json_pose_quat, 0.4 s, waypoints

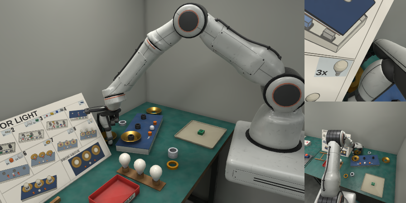R 770 -21 22, 1 -2 -100, 76 -65 3, 107, tips 21 1 177, 34 130 178, 9 130 178, -14 58 85, -31 57 77. Base. Camera 151 775 594, 39 -84 -37, -91 -41 -1
{"arm": {"position": [0.770, -0.021, 0.022], "rotation": [0.014, 0.908, 0.419, 0.001], "gripper": 0.107, "thumb": [0.021, 0.001, 0.177], "index": [0.034, 0.130, 0.178], "middle": [0.009, 0.130, 0.178], "ring": [-0.014, 0.058, 0.085], "little": [-0.031, 0.057, 0.077]}, "base": [0.000, 0.000, 0.000]}

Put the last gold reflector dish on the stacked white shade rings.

{"arm": {"position": [0.768, -0.021, 0.042], "gripper": 0.109, "thumb": [0.022, 0.001, 0.177], "index": [0.034, 0.131, 0.178], "middle": [0.009, 0.131, 0.178], "ring": [-0.014, 0.058, 0.092], "little": [-0.029, 0.055, 0.083]}}
